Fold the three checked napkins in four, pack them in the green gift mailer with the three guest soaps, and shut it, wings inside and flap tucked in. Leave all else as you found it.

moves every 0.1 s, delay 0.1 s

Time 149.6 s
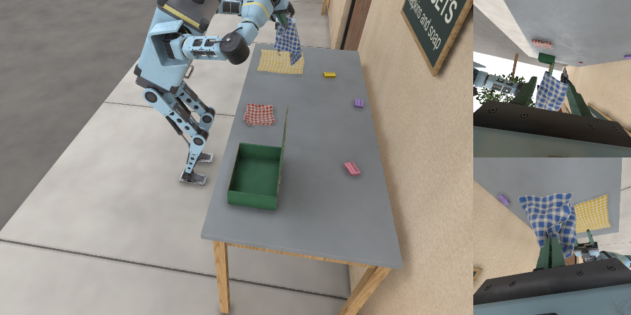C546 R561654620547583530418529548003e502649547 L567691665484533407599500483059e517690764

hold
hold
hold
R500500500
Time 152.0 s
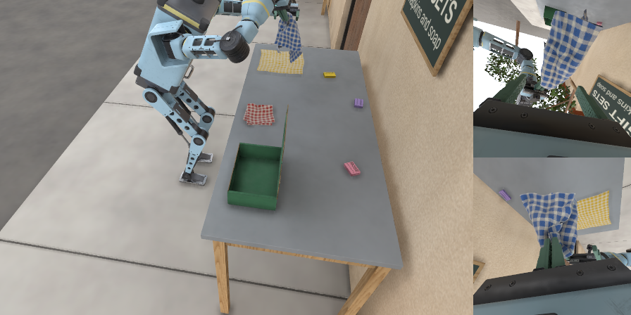C546 R561650620548582531418530548003e502648548 L564659651483504401599500483098e523688756

hold
L500501500
hold
hold
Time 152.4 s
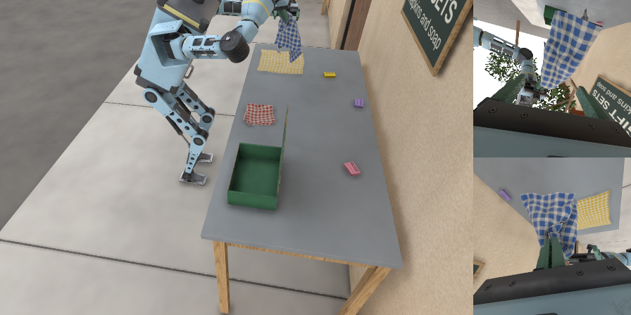C546 R561650620548582531418530548003e502648548 L564659651483503401599501483101e523688756

hold
L502505500500500500497
L504513500499500500492
L507524500498500500500
L509533500497500500492
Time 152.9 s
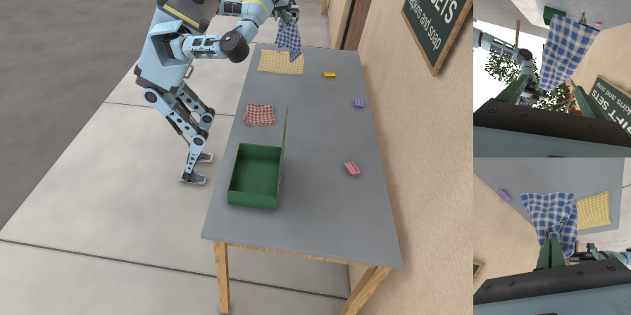C546 R561650620548582531418530548003e502648548 L565662651483503401599500483093e522690755

L511539500497500500500e494522494
L512541500497500501492e495521492
L511538499496500501500e495521490
L510534499496500501493
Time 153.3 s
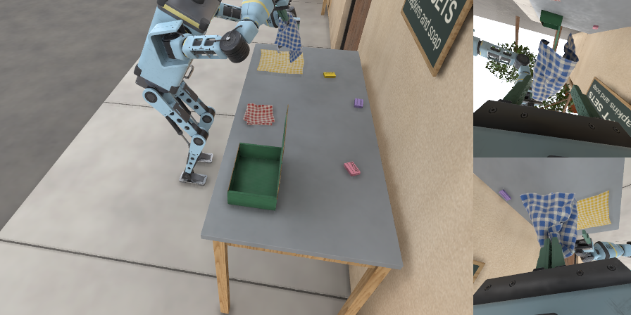C546 R561650620548582531418530548003e502648548 L570678651483498401599500483077e520700752

L509527499496500501500
L508522497497500500500e496519484
L505517492497500500500e498516482
L503514485498500501500
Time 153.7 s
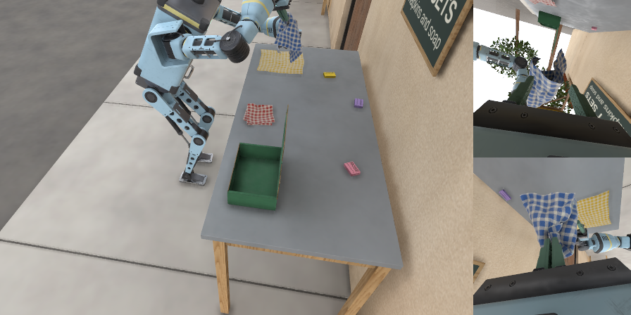C546 R561650620548582531418530548003e502648548 L574690651483492402599500483070e519708746

L502511476498500501500
L500511469498500500500
L499508468498499500500
L498504470
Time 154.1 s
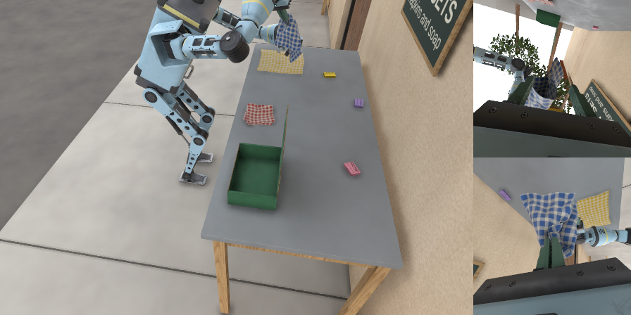C546 R561650620548582531418530548003e502648548 L575696641483488402599500483070e520712737

L498501478499500500500
L498500487
L500500495
L500500498e501497501
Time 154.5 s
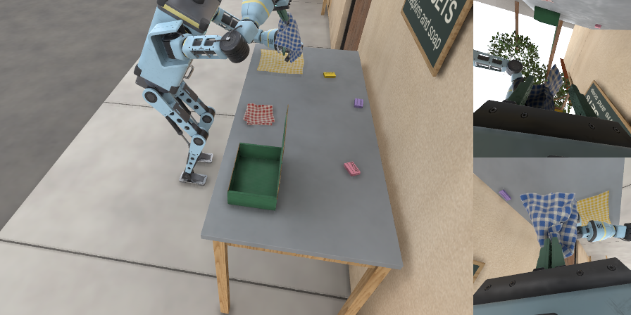C546 R561650620548582531418530548003e502648548 L574697631483486402599500483070e520714729

hold
hold
hold
hold
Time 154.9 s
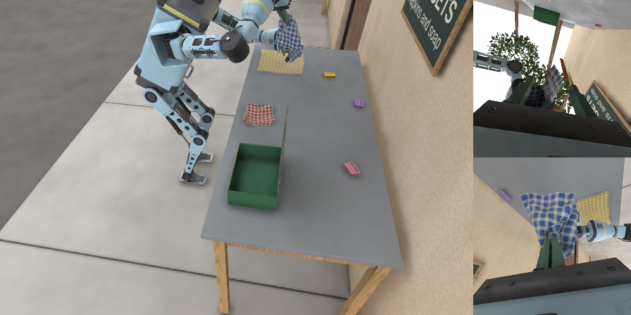C546 R561650620548582531418530548003e502647548 L574697631484486402599500483070e521713729

L498501489500500500497
L495501477500500500495
L494501472
L496502475
